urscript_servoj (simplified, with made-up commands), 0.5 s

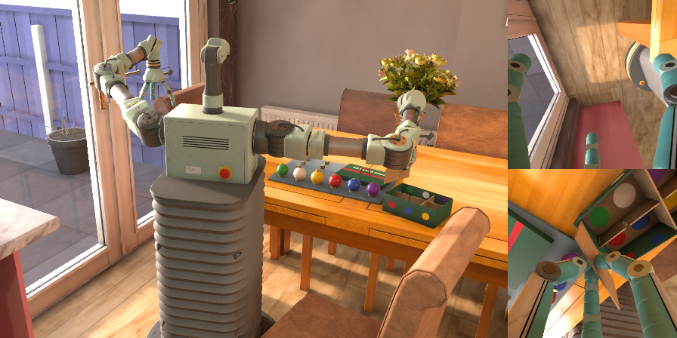R joints 109 98 -89 92 -146 142 -48, 280 -637 931, 0 2 -100, -97 23 1, 0, tips 0 -7 146, 9 5 145, -7 3 146. L joints 119 51 -101 76 -124 133 -113, 520 391 1043, 0 0 -100, 0 -100 0, 142, tips 0 82 147, 71 -41 147, -71 -41 147. Torso joints 258. Base. Camera -1516 -424 1619, 91 17 -38, 19 -98 1
right: servoj([1.9009, 1.7103, -1.5560, 1.6075, -2.5495, 2.4736, -0.8294])
right: rq_move(254)
right: set_thumb([0.000, -0.007, 0.146])
right: set_index([0.009, 0.005, 0.145])
right: set_middle([-0.007, 0.003, 0.146])
left: servoj([2.0727, 0.8892, -1.7627, 1.3320, -2.1684, 2.3258, -1.9802])
left: rq_move(0)
left: set_thumb([0.000, 0.082, 0.147])
left: set_index([0.071, -0.041, 0.147])
left: set_middle([-0.071, -0.041, 0.147])
set_torso([0.258])
set_base([0.000, 0.000, 0.0000])

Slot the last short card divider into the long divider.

right: servoj([1.7298, 1.7712, -1.4497, 1.4925, -2.4926, 2.3523, -1.1871])
right: rq_move(255)
right: set_thumb([0.000, -0.001, 0.143])
right: set_index([0.001, 0.000, 0.141])
right: set_middle([0.002, -0.002, 0.141])
left: servoj([2.0710, 0.8883, -1.7614, 1.3301, -2.1700, 2.3268, -1.9817])
set_base([0.000, 0.000, -0.0003])
